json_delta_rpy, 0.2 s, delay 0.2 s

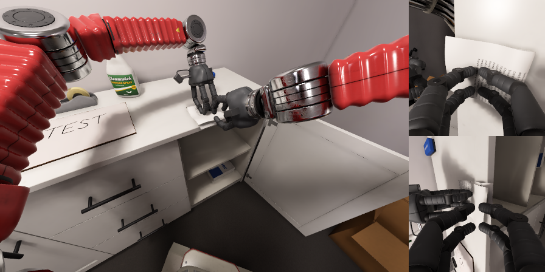R 543 70 875, 56 55 -62, -43 -44 -79, 5, tips 18 -10 146, 18 11 146, -18 10 146, -18 -10 146. L 607 133 838, -27 -30 -91, 62 68 -40, 3, tips 18 9 146, 18 -10 147, -18 -10 147, -18 10 146. Head 16 44. Camera 190 23 1119, 69 20 -70, 28 -96 0

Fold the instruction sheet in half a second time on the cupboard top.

{"right": {"position": {"x": -1.4, "y": -0.3, "z": -1.5}, "rotation": {"roll": 0.8, "pitch": -1.1, "yaw": 0.0}, "grip": 0.00, "thumb": {"thumb_x": 0.0, "thumb_y": -2.2, "thumb_z": 0.0}, "index": {"index_x": 0.0, "index_y": 1.6, "index_z": 1.0}, "middle": {"middle_x": 0.0, "middle_y": 2.4, "middle_z": 0.0}, "ring": {"ring_x": 0.0, "ring_y": -0.2, "ring_z": 0.5}}, "left": {"position": {"x": -9.7, "y": -10.9, "z": -0.3}, "rotation": {"roll": -0.5, "pitch": 0.2, "yaw": 0.8}, "grip": 0.05}}
